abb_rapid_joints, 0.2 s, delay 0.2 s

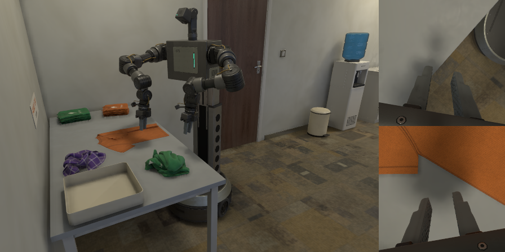R joints 84 -1 -109 81 -72 -10 61, 525 -26 885, 12 -5 -99, -93 -35 -10, 30. L joints 74 44 -98 124 -71 -25 79, 409 239 888, 11 -12 -99, -99 -7 -10, 27. Torso joints 812. Base. Camera 1463 1148 1454, -71 -60 -36, -64 77 -2
T_ROB_R: MoveAbsJ [84.1,-0.6,-108.8,80.5,-72.2,-10.0,61.3], vmax, fine, tool0;
T_ROB_R: g_MoveTo 30.1;
T_ROB_L: MoveAbsJ [74.2,44.3,-98.2,123.8,-71.1,-24.5,79.1], vmax, fine, tool0;
T_ROB_L: g_MoveTo 27.1;
Set_torso [812.0];
Set_base [0.0,0.0,0.0];

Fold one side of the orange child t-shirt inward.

T_ROB_R: MoveAbsJ [81.9,-0.9,-107.2,74.9,-72.5,-12.3,73.3], vmax, fine, tool0;
T_ROB_L: MoveAbsJ [75.9,37.8,-102.8,123.3,-70.7,-25.7,70.2], vmax, fine, tool0;
